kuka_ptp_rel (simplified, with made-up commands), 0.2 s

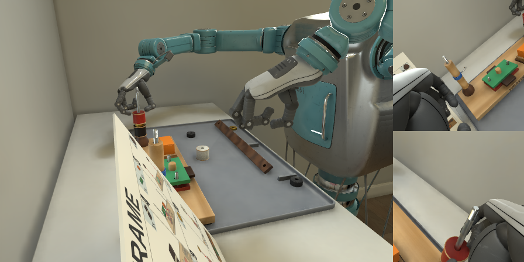R joints 101 36 -90 78 95 -45 28, 652 -105 123, -13 39 -91, 94 34 2, 26, tips 16 19 107, 16 75 108, 6 43 73. L joints 144 79 -118 128 86 -61 46, 469 280 198, -3 -19 -98, -99 15 0, 17, tips 17 -24 106, 17 -70 107, 6 -44 74. Torso joints 210. Base. Camera 708 698 384, -26 -89 -37, -96 28 -1

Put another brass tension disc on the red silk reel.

R: PTP_REL {A1 0.18, A2 0.56, A3 2.80, A4 -2.90, A5 4.62, A6 -3.83, A7 -8.21}
R: GRIP(26.0)
L: PTP_REL {A1 -0.02, A2 -0.09, A3 -0.01, A4 -0.03, A5 -0.01, A6 0.02, A7 0.06}
L: GRIP(17.9)
